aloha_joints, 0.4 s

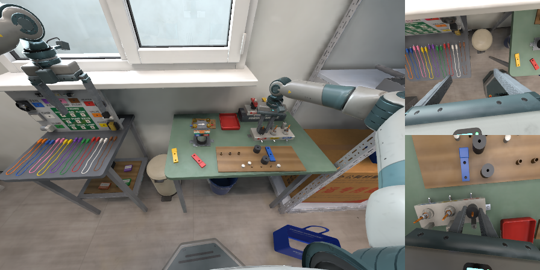R joints 92 52 -102 83 -87 80 49, 663 -422 62, 0 0 -100, 33 94 0, 35. L joints 110 53 -93 88 -79 103 -144, 626 394 292, 0 0 -100, 0 -100 0, 128. Torso joints 614. Base. Camera 137 -10 592, 70 -9 -71, -12 -99 0
[1.913, 0.925, -1.626, 1.542, -1.371, 1.792, -2.508, 1.00, 1.607, 0.914, -1.785, 1.446, -1.525, 1.389, 0.861, 0.27, 0.614, 0.000, 0.000, 0.000]

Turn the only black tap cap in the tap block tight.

[1.912, 0.925, -1.626, 1.542, -1.372, 1.791, -2.508, 1.00, 1.614, 0.914, -1.798, 1.445, -1.517, 1.380, 1.718, 0.23, 0.615, 0.000, 0.000, 0.000]
